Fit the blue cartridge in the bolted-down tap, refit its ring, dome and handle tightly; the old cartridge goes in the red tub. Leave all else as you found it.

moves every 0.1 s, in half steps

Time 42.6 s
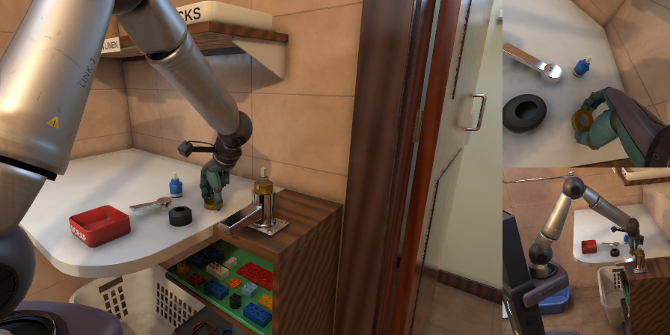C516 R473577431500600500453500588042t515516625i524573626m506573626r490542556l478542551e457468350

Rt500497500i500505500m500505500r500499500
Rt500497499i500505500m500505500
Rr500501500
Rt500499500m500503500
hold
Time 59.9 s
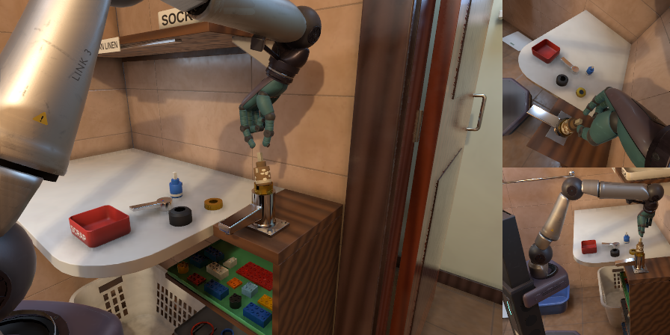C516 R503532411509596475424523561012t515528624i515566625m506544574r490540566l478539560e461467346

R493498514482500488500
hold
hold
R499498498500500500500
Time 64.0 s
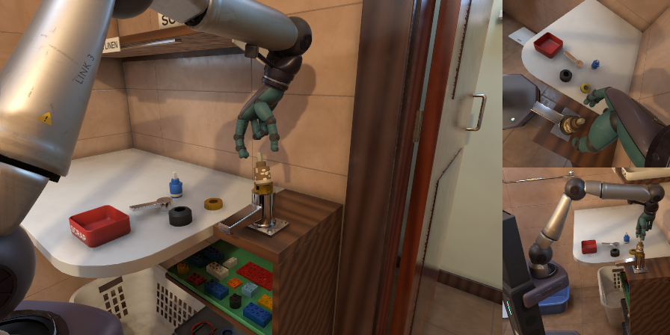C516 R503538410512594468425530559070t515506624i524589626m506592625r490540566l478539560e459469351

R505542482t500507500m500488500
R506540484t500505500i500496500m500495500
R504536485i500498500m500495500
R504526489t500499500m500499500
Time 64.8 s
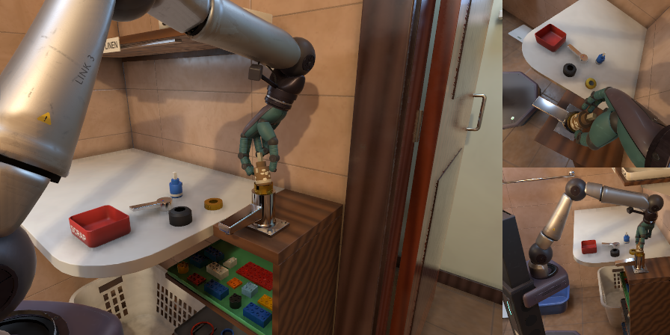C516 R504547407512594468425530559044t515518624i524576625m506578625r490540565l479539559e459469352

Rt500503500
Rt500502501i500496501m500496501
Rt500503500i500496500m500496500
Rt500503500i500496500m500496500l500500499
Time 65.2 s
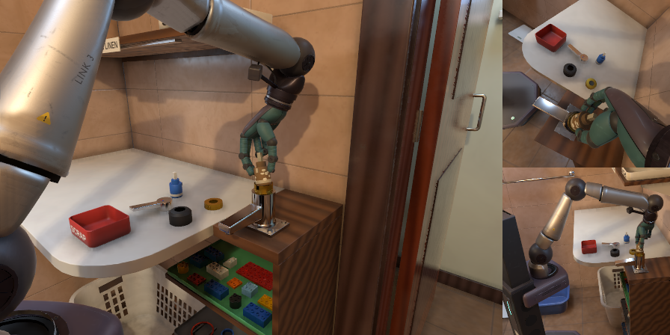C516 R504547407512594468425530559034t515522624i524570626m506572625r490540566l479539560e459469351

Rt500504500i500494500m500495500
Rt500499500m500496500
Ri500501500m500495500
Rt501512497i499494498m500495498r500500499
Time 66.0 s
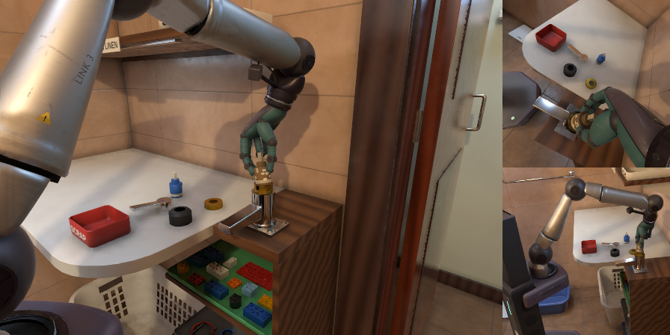C516 R504547407512594468425530559027t515525624i524567625m506568625r490540563l479539557e459469351

Ri498487497r500500497
Rt502525492i498487496r500500497
Rt502526492m500488496r500500497l500500498
Ri498486496l500500498
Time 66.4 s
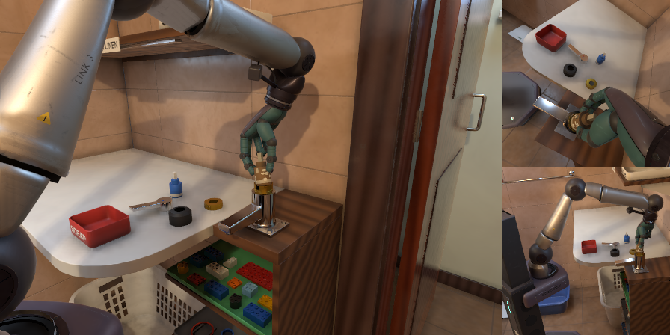C516 R504547407512594468425530559027t515525624i524566625m506568625r491540560l479539554e459469351

Rt503527491m500487495r500501497l500501498
R498494501t503528491m499487495
R497488503t503529490i498486495l500501499
R496480506t503530490i498485495r499501499l500501499
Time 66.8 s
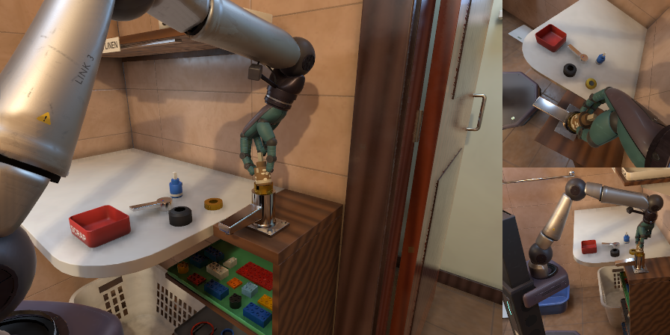C516 R504546407512594468425530559027t515525624i524566625m506568625r491540557l479540552e459469352

R496472506t504533488i497483494m500485494
R494466507507500501500t504533487m500484493r499501499l500501499
R494466502520500506500t504535486i497480493m500481492r500502499
R498476494529500511500
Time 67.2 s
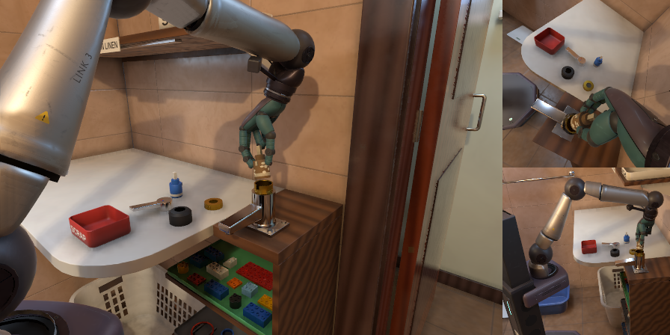C516 R503542409512595471425528560026t515526624i524566625m506568625r490542556l478541551e459468350

R502484488537500515500
R502484488539500516500
R500484489539500516500
R500486491532500512500
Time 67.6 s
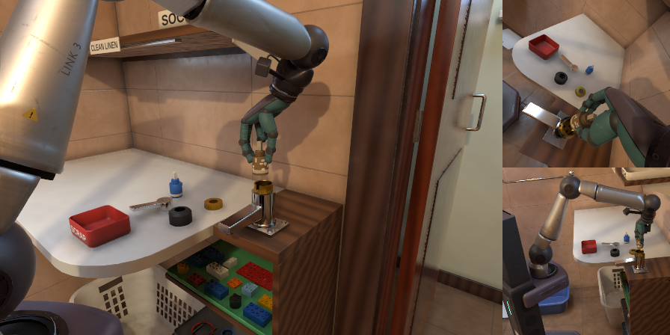C516 R503540408503600491423508564026t515525624i526565625m507567625r490543556l478541551e460465344

hold
Rt505536486m499482493
R498498496503500501500
hold
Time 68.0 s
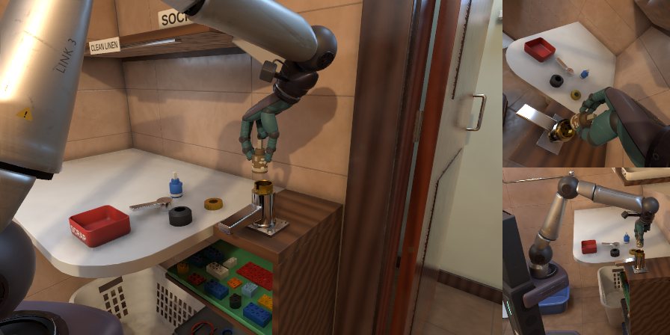C516 R503539408500600499423500564026t515525624i526565625m507567625r490543556l478541551e460464341

hold
R481502495t506534487i495482494m499483493
R460506493t505531489i496484495m499485494
R423514488500498500500t505528491i496485496m499486495
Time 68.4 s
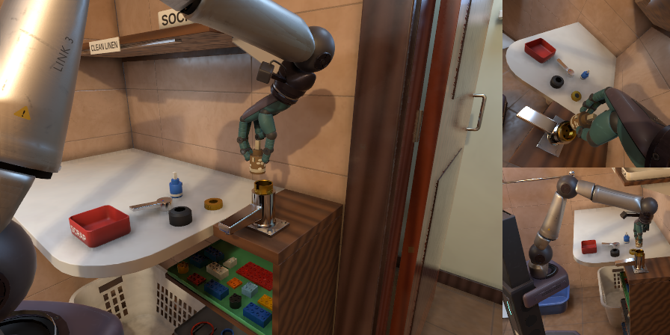C516 R501540407500600500423500564027t516525624i524566626m506567625r490543556l478541551e459463340

R393518483502496499500t504526491m499487495
R369524480502494499500t503525492i497486495m500488495e439464446
R359526481502494499500t502524493m500489496e440466441
R356526480500494500500i498486495e443472440
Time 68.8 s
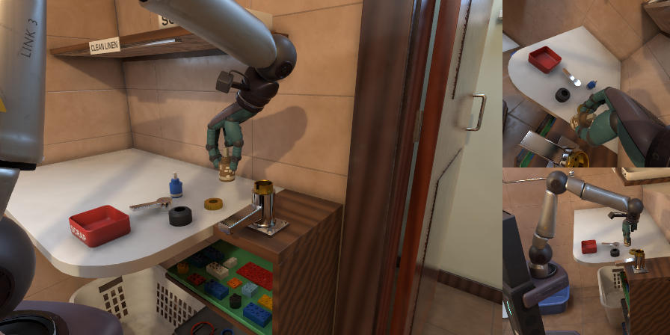C516 R482543405500600500421500562027t517525624i523566626m506567625r490543556l478541551e450458333

R356526480499494498500t501523493i498486496m500490496e447476442
R355526478i499487496
R355528478500494500500
R355528478500494500500t501523494m500490497
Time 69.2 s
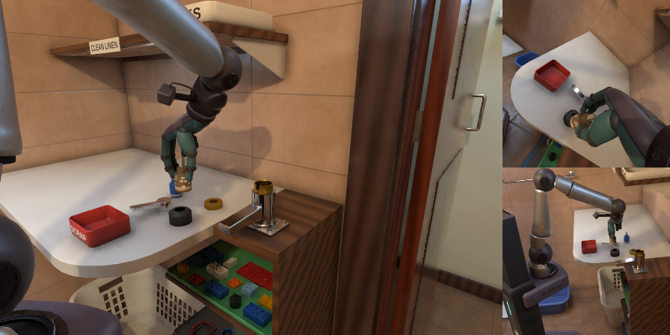C516 R459548402501600500420501560027t517525624i524566625m506567625r490543556l478541551e441454324

R356528480
R356526480502496499500t501522494i497488497
R358526479502494499500
R367524479
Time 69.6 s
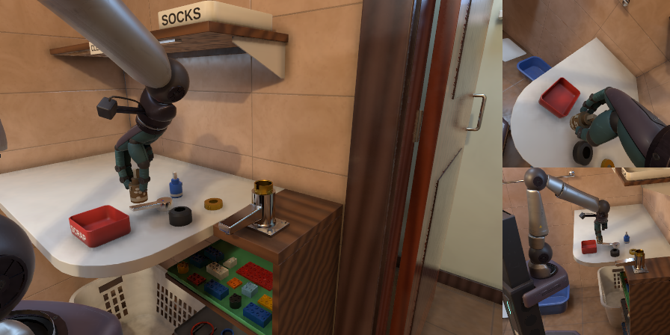C516 R435553399502600500418501557027t517524625i524566626m505567626r490543556l478541551e436453316

R378522481500494500500
R406518484
R436512488
R466506493
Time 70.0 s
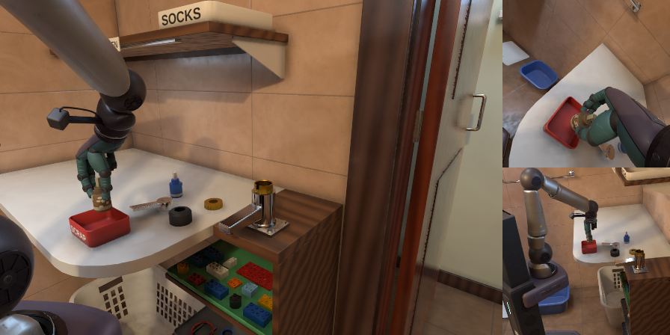C516 R418556397502600500417502555027t517524625i523566626m505567626r490543556l478541551e434453313

Rt500522493
hold
hold
hold
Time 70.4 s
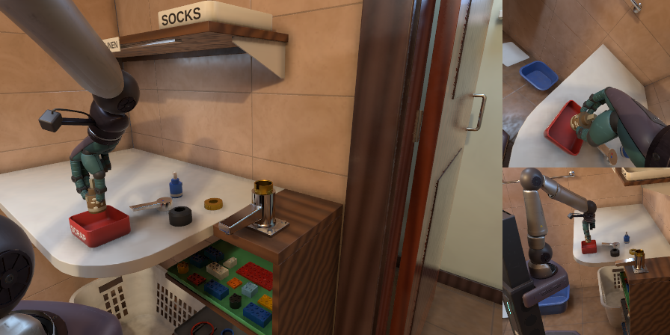C516 R416557396502600500417501555027t515525624i523566626m505567626r490543556l478541551e434453313

hold
hold
R503498501
hold
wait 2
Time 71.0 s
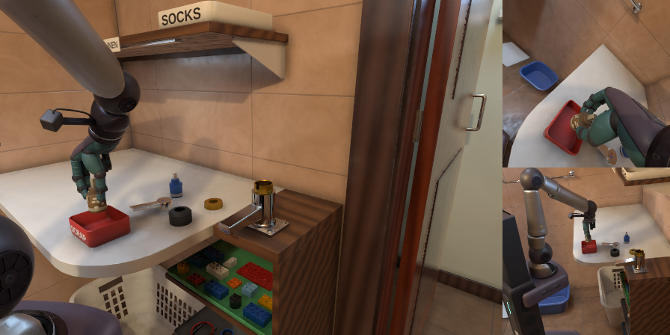C516 R416557397502600500417501555027t515525624i523566626m505567626r490543556l478541551e434453313

hold
R502520499
R502542499
R502560499
R502564499
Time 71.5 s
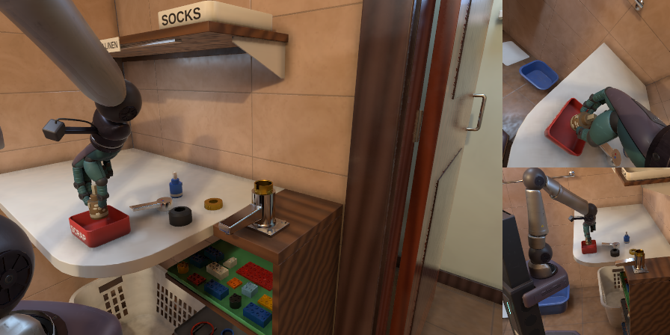C516 R416562397502600500417501555027t515525624i523566626m505567626r490543556l478541551e435453317

R503556497
R503542497
R501524497
hold
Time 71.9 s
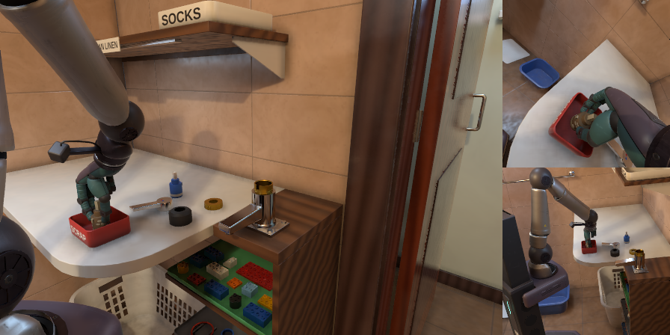C516 R417570397502600500417501555027t515524624i523566626m505567626r490543556l478541551e436454324

hold
hold
Rt500517496i499491498m501492497
Rt500506499i500497499m500497499
Rt500499500i500501500m500501500
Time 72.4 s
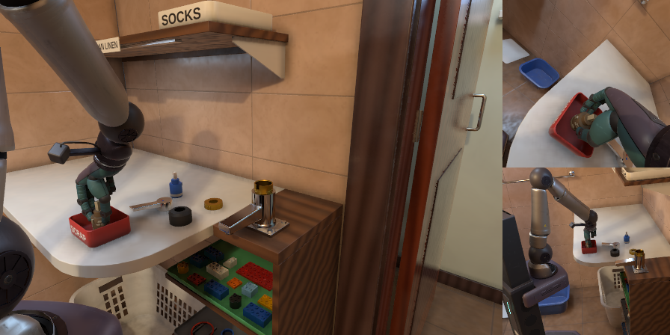C516 R417570397502600501417501555028t515524624i524566626m506567625r490543556l478541551e436454324

Rt500497500i499504500m499503500
Rt500496500i499506500m500505500
R501502497t500494500i500509500m500508500r500500503l500500503
Rt500497500i500506500m501505500r500499504l500499503
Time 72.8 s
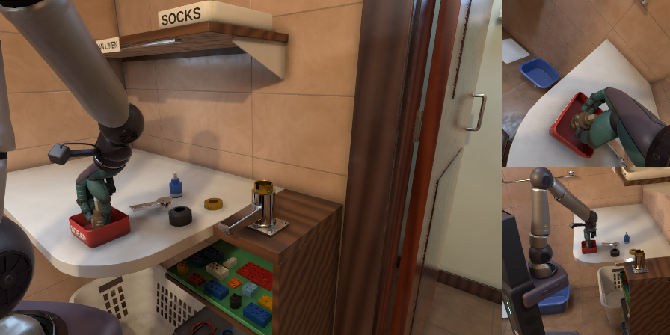C516 R416570397502600500417501555038t515519625i523572626m505572625r490543556l478541551e436454324

Rt500499500r500498507l501498506
R502494499t500499500i500503500m501503500r500499504l500499503
R502474499r500501504
R502448499r500500502l500500502
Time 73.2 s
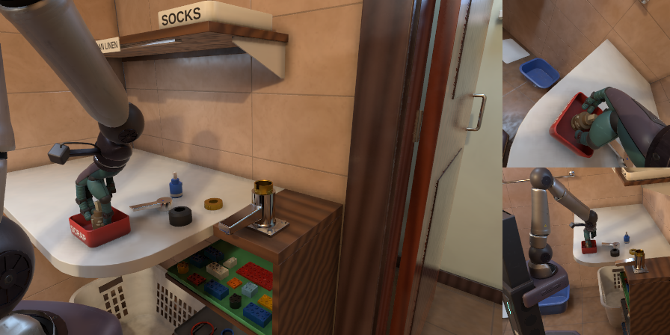C516 R417569397502600500417501555045t515517625i523577626m506577626r490541563l478540556e436454323

R502424499
R505416507500496500500t500504500i500495500m500495500r500498503l501499503
R517434539500480500500t500506499i500496499m500497499r500499501
R533462575500460500500t500504500i500496500m500496500r500499502
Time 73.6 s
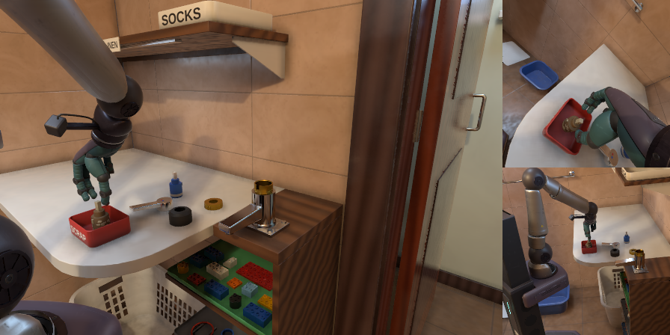C516 R417557398502600501415501553040t515520624i523574626m506574625r490540566l479539559e435453316

R548492610498442501500t500507499i500496499m500497499r499500500
R555508627499434503500t500499500i501500500m500500501e547552669
R558514634497430503500t501507499i500496499m500496499r500500499
R562512632499430503500t500497500i500501500m500500501r501500500
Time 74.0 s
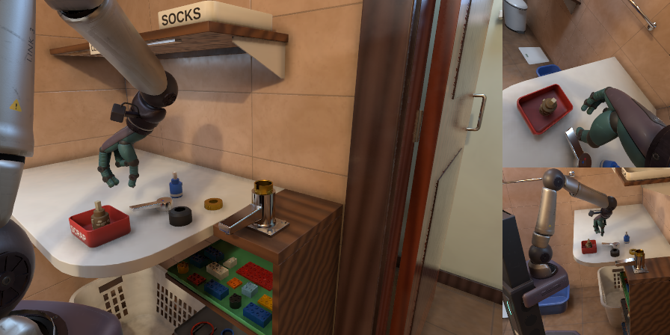C516 R425557417501600500402501521034t515523624i524572625m506573625r490540566l479539559e441460341

R563508625499436503500
R565502616501442502500r500500501
R568494606501450502500m500501500e526604620
R569490599502454499500
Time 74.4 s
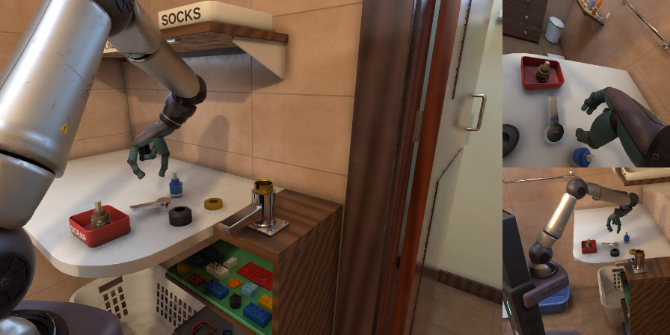C516 R435558437499600500401499487036t515521624i524572625m506572626r490540566l479539559e448475364

R561488585502462499500
R549488568502470499500
R533492540502482499500
R517494519
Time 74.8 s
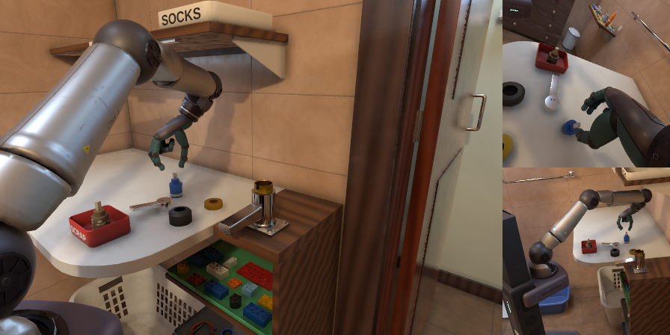C516 R444556449500600500405500468036t515521624i524572625m506573626r490540566l479539559e451491377

hold
hold
hold
hold
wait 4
